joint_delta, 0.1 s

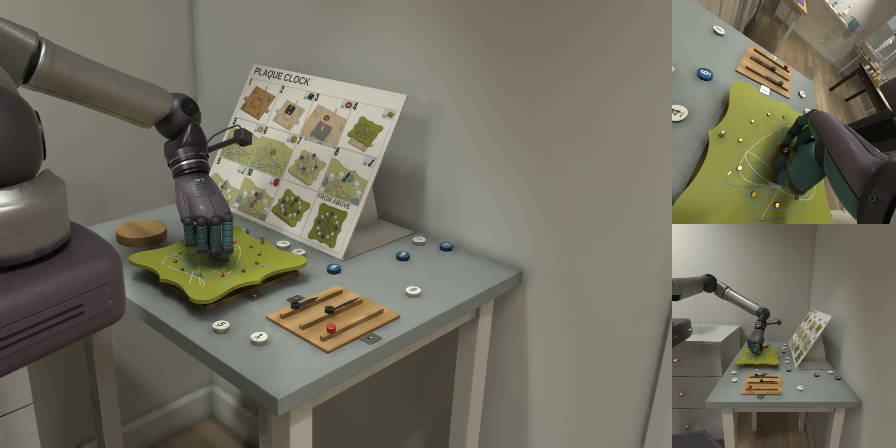R joints -67 79 -63 90 -141 -74 -68, 462 113 34, 0 -1 -100, -42 -91 1, 8, tips 17 29 106, 18 61 108, 6 43 72, -10 40 63, -21 39 57. Torso joints 712. Base. Camera -263 -646 507, 75 55 -37, 59 -81 2

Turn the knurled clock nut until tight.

R591513503421569345704492t501507497i502490495m500500497r500500497l501500498 B500500500
